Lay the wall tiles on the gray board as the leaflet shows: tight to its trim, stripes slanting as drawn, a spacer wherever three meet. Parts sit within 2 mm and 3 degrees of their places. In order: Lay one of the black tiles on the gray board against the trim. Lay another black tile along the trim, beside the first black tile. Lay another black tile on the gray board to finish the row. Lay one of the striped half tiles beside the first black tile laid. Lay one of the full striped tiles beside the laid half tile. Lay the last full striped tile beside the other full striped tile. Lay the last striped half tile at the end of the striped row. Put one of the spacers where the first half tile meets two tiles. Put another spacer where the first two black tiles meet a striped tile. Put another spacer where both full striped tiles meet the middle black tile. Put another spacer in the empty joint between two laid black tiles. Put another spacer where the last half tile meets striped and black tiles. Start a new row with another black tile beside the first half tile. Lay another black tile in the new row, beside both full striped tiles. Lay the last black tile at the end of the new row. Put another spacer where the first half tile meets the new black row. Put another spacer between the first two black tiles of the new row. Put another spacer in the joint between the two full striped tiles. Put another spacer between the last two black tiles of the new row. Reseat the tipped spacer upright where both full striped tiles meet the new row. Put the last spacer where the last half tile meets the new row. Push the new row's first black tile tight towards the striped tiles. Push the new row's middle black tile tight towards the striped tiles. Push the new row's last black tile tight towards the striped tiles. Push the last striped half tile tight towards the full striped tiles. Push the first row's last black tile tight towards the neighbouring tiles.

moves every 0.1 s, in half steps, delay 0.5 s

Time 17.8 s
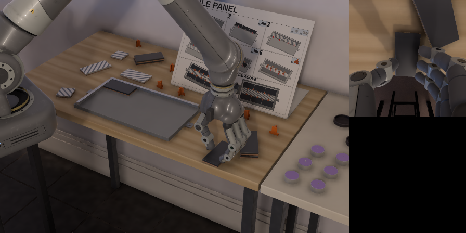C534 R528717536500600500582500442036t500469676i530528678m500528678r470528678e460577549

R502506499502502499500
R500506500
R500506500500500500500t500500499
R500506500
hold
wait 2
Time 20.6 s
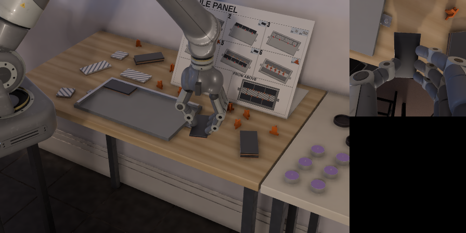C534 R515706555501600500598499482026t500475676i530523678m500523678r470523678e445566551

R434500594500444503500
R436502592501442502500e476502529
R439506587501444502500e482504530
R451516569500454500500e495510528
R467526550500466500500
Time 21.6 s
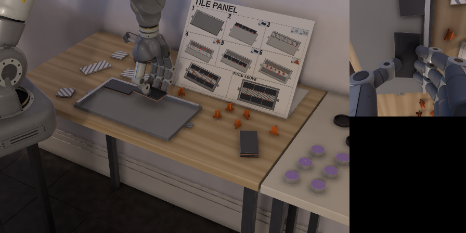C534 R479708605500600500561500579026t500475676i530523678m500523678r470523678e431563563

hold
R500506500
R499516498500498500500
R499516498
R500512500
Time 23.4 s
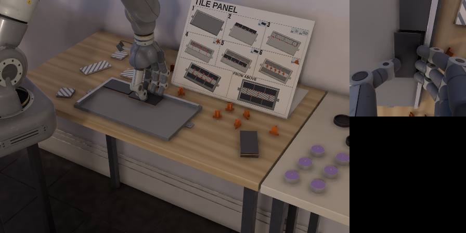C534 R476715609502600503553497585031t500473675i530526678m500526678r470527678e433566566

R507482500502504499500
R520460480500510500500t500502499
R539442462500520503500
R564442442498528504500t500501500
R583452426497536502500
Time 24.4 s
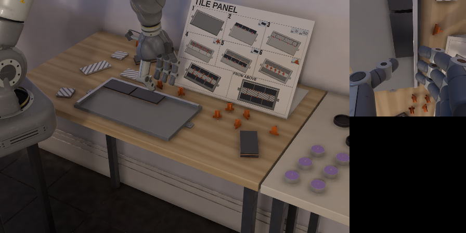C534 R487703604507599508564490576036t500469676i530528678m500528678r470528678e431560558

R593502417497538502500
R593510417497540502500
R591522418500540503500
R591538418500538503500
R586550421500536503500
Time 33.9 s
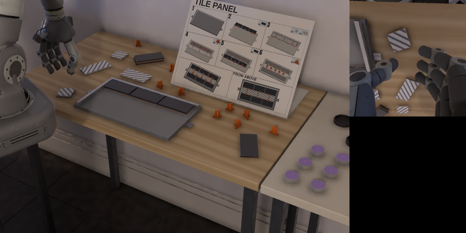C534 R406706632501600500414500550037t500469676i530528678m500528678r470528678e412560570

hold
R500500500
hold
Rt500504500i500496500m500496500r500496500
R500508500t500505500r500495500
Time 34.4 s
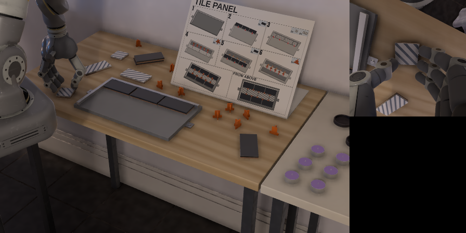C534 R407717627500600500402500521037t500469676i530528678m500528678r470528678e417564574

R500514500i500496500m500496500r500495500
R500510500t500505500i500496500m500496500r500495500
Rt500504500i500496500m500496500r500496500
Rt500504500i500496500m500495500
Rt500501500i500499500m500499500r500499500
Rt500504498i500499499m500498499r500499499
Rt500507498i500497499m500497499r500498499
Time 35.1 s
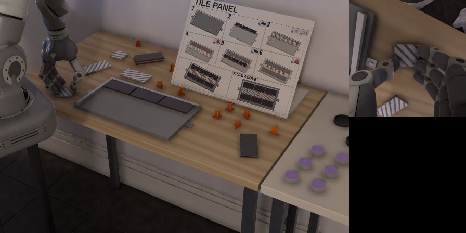C534 R407718627500600500402500521029t500473676i530525678m500525678r470524678e417565576

R502496499500502500500r500498499
R503484498500506500500t500507498
R511464495500522500500
R523450491500540500500r500499500
R538460488500558500500
R548478485500572500500
R552490483498578501500
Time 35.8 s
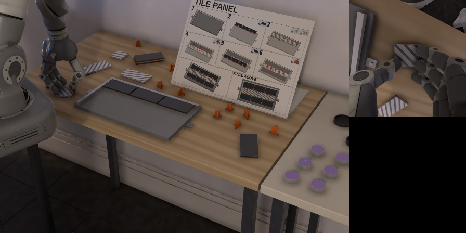C534 R407718627500600500402500522026t500475676i530524678m500524678r470519677e417565575

R552496483500578500500
R554500483500578500500
R553500482500578500500
R553500482500578500500
R553500482500578500500
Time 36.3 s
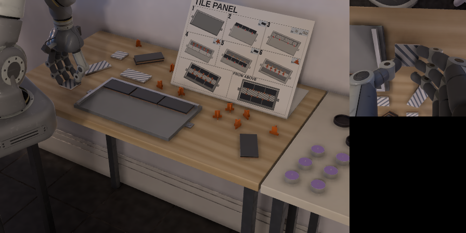C534 R415709624500600500421500562026t500476676i530524678m500524678r470518677e415559567

R552500483499578498500
R550500484499576498500
R540504487500564500500
R529510489500546500500
R515516494502526499500
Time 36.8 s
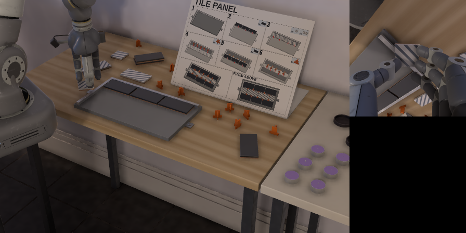C534 R430708620500600500486500599026t500476676i530524678m500524678r470518677e416558564

R504514499500510497500
R502508499499502498500
hold
hold
hold
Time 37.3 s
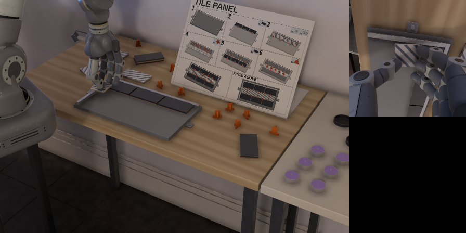C534 R442709616500600500549500587026t500476676i530524678m500524678r470518677e417559566

R497502500501500502500
R496506501
R498514501
R498520501
hold
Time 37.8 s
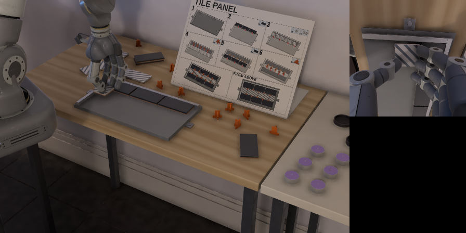C534 R443711616500600500553500585026t500476676i530524678m500524678r470518677e417560567

R500502500
hold
hold
R500502500500502500500
Rt500503498i500498499m500498499r500502500
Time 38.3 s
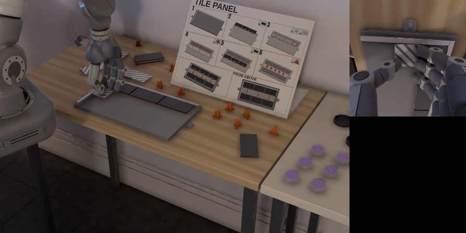C534 R442714616500600500553500585026t500476676i530524678m500524678r470518677e418562569

Rt500498500i500501500m500501500r500507501
Rt500495500i500503500m500503500r500510501
Rt500494501i500504500m500504500
R500496500m500504500
R501488502m500502500
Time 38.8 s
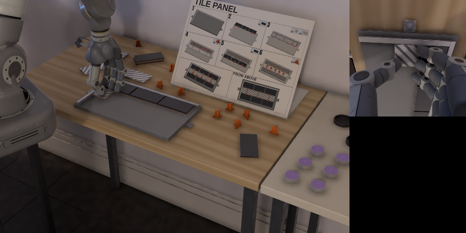C534 R442715616500600500554500584026t500476676i530524678m500524678r470518677e418562569

R505480507t500499500
R516478523
R530480545
R549488573e513524535
R561496592e522540551
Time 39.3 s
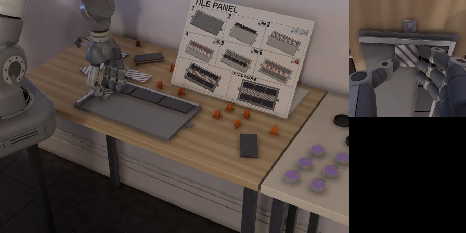C534 R442715616500600500554500584034t500471676i530528678m500528678r470527678e418562569

R565504598500502500500
R566510596
R553522578
R535532556
R519528530
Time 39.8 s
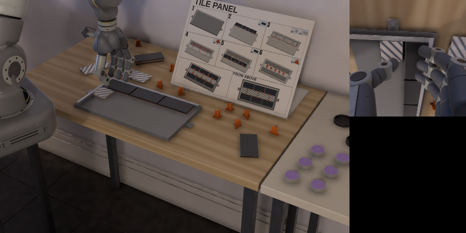C534 R449710626500600500554500584036t500470676i530528678m500528678r470528678e419563572

R508516511
R501506502
hold
hold
hold
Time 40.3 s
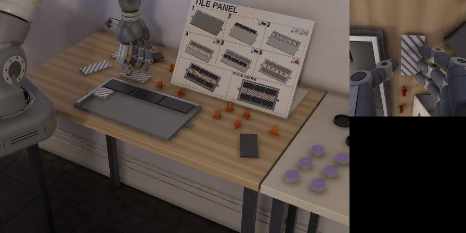C534 R463714649499600499555501584036t500470676i530528678m500528678r470528678e428578586

R499508498t500505500i500495500m500495500r500495500
R499516498500502500500
Rt500505500i500495500m500495500r500495500
Rt500505500i500495500m500495500r500495500
Rt500505500i500495500m500495500r500495500
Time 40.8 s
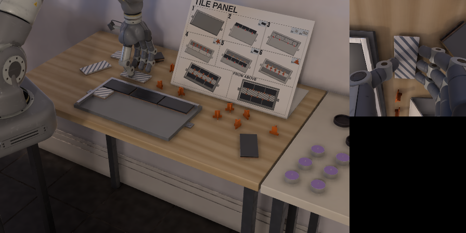C534 R464717651500600500555500584036t500470676i530528678m500528678r470528678e428580588

Rt500502500i500499500m500499500r500499500
Rt500506498i500498499m500498499r500498499
Rt500509496i500496498m500496498r500496498
R500496497t500510496i500495498m500495498r500495498
R499484491
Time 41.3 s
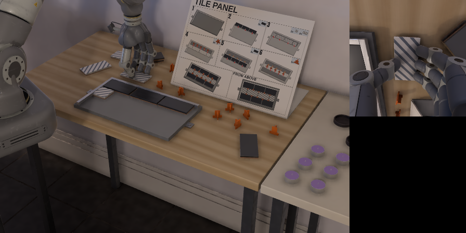C534 R464718651500600500555500583026t500474676i530523678m500523678r470523678e429581588

R495462469
R490448441
R484456408500498500500
R479474385
R477490374498498501500
R476498377
R481506401
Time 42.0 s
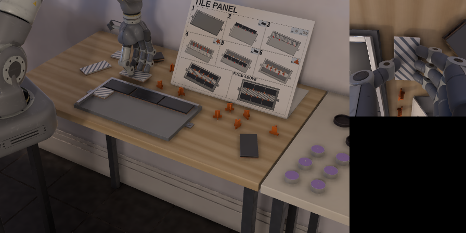C534 R464714648500600500555500583026t500474676i530523678m500523678r470523678e428577585

R488514428497498500500
R494518460
R498514487498500501500
R500508497
hold
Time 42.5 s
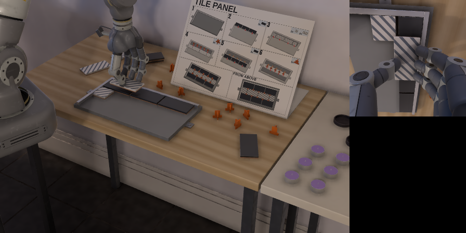C534 R459708617500600501554499584026t500474676i530523678m500523678r470523678e423562566

hold
hold
R500502500
R497506500
R497514500
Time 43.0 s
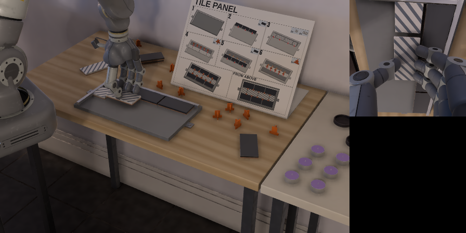C534 R457711607500600500553500585026t500474676i530523678m500523678r470523678e423560563

R499518498
R500512500
hold
hold
R500502500
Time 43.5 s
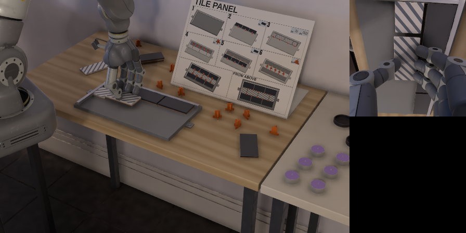C534 R457713607500600500553500585026t500474676i530523678m500523678r470523678e424560564

Rt500506498i500497499m500497499r500497499
Rt500500499i500502499m500502499r500502499
Rt500496500i500505500m500505500r500505500
R500500500t500495500i500505500m500505500r500505500
R500496500t500494500
R500490500
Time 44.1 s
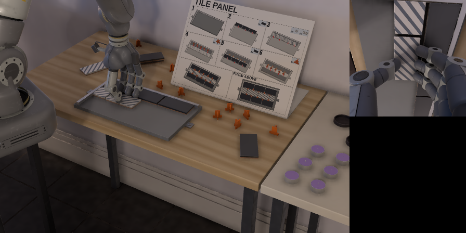C534 R457715607500600500553500585026t500474676i530523678m500523678r470523678e425562565

R497480507502496499500t500499500
R487460526502484499500
R475444547500470500500
R463446576498456501500
R454458597498448501500
R449478608500444500500
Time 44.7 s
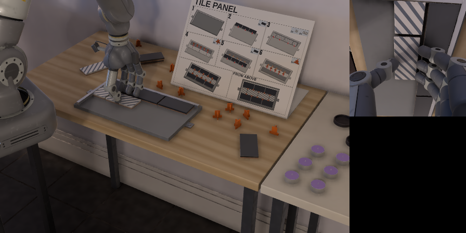C534 R457714607500600500553500585036t500469676i530528678m500528678r470528678e425561565

R447496609500442500500
R447512609500442500500
R447524609500442500500
R446538607502442499500
R450548602503446500500
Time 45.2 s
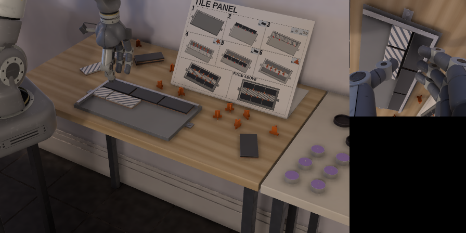C534 R449701623500600500524500597036t500469676i530528678m500528678r470528678e419559564

R460552582503454500500
R473548559503464500500
R485534530503480500500
R495518511
R500506503503498500500
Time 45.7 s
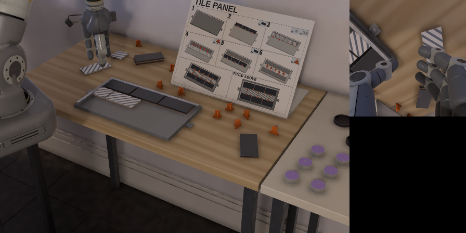C534 R433706653500600499467501595036t500469676i530528678m500528678r470528678e420570581

hold
hold
hold
R500508497t500504500i500496500m500496500r500496500
R500514497t500510500i500495500m500495500r500490500
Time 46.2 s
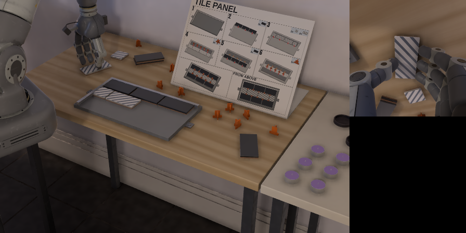C534 R426716667500600499443500582036t500469676i530528678m500528678r470528678e421582593

R502510499t500506500i500495500r500495500
R500504500t500504500i500495500m500495500r500495500
Rt500499500i500495500m500495500r500499500
Rt500501500i500499500m500500499
Rt500505498i500498499m500499499r500498499
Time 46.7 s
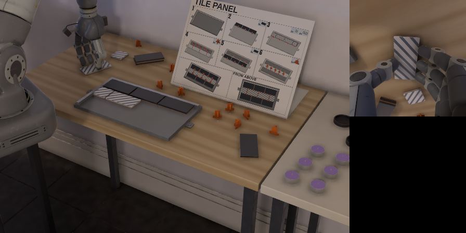C534 R426718667500600500442500582032t500471676i530526678m500526678r470526678e421583593

R500504497t500509498i500497499m500497499r500496499
R500496497500502500500t500511497i500495498m500496499r500495498
R504484492500504500500
R515458477500512500500
R530438456500522500500
R548428434500530500500
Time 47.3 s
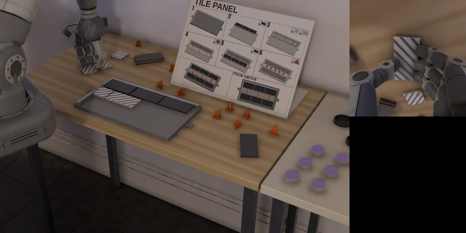C534 R426718667500600500442500582026t500474676i530523678m500523678r470523678e422583593

R560432415498538501500
R568446405498542501500
R568464402497542500500
R568484402497542500500
R569496404498542501500
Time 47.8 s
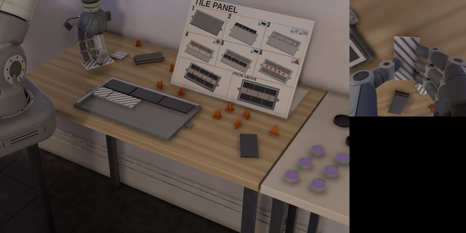C534 R431708660500600501453499588026t500474676i530523678m500523678r470523678e421576587

R569500404498542501500
R570500401499542498500
R567504401499542498500
R566512404500540500500
R568528405498540501500
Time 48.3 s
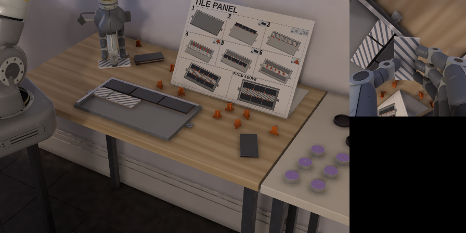C534 R450698634500600501491499600026t500474676i530523678m500523678r470523678e422562568

R564540410498540501500
R551546430499534498500
R534546448499524498500e528518512
R519532472499514498500
R507518490
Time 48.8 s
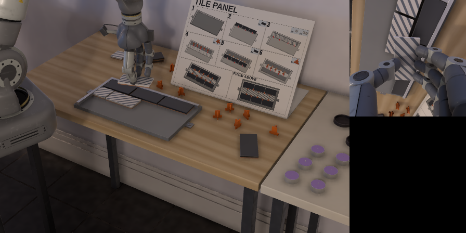C534 R469700607500600501531499595026t500474676i530523678m500523678r470523678e425558556

hold
R500500500500500500500
R500500500
hold
hold
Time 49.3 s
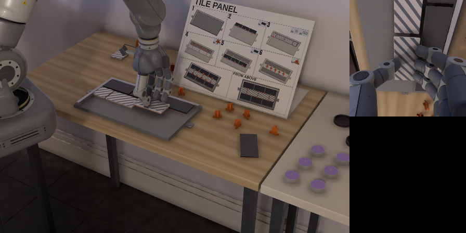C534 R480711592500600500553500585026t500474676i530523678m500523678r470523678e434562557

R498508501
R498516501
R500516500
R500510500
R500504500
hold
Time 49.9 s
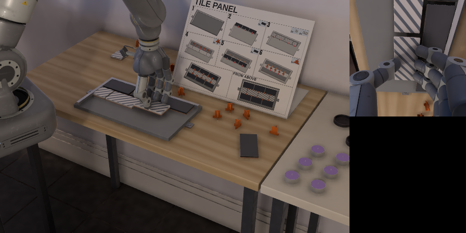C534 R480712592500600500553500585026t500474676i530523678m500523678r470523678e434562557

hold
R500502500t500509497i500496499m500496499r500495499
Rt500504498i500500499m500500499r500499499
Rt500498500i500504500m500504500r500504500
Rt500495500i500505500m500505500r500505500
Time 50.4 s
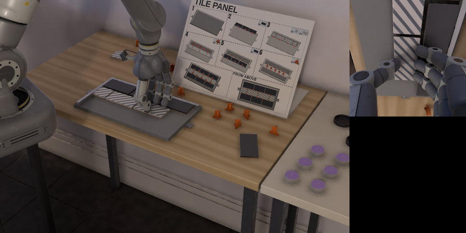C534 R480715592500600500553500585026t500474676i530523678m500523678r470523678e436564559

R500500500r500505500
R500496500t500494500
R498490501
R497480507t500499500
R491466529t500501500
R485460555
R476472586
R467488609
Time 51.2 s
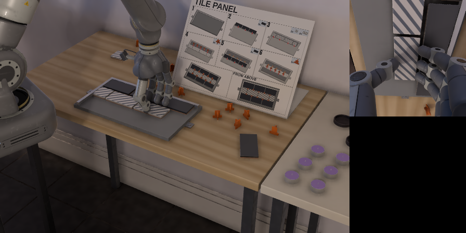C534 R480714592500600500553500585036t500469676i530528678m500528678r470528678e436564559

R463498620500498500500
R462500623
R463500624500498500500
R463500624
R462500623503498500500
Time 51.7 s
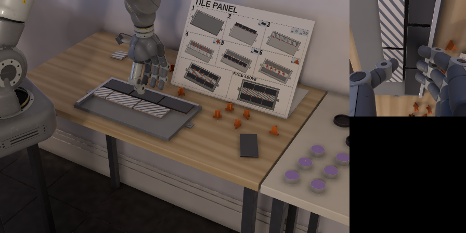C534 R475707607500600500553500585036t500470676i530528678m500528678r470528678e430562561

R462500623503498500500
R462500623
R463504624502498499500
R464514622
R465526613502498499500
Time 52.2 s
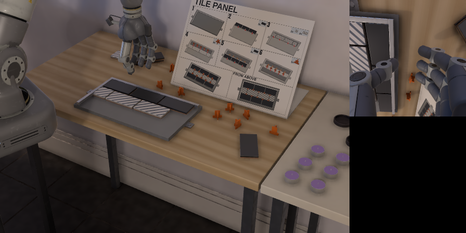C534 R464707642500600499552501585036t500470676i530528678m500528678r470528678e427570577

R472538591
R482542564
R493532535
R499518513
R501506502
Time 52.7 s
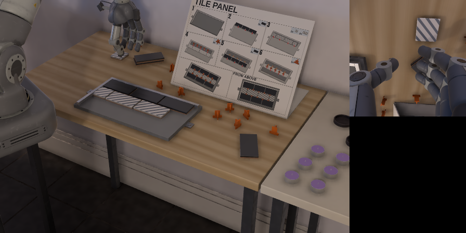C534 R453709676500600499551501586036t500470676i530528678m500528678r470528678e423586596

hold
hold
hold
R502508499t500504500i500496500m500496500r500496500
R503516500t500505500i500495500m500495500r500495500
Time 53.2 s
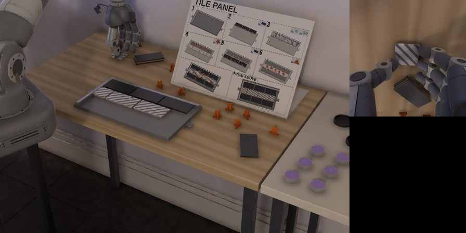C534 R449717688500600499550500586036t500470676i530528678m500528678r470528678e421602606

R503512500i500495500
Rt500505500i500495500m500495500r500495500
Ri500495500m500495500r500495500
Rt500502500i500499500m500499500r500500501
Rt500502499i500499499m500499499r500501500
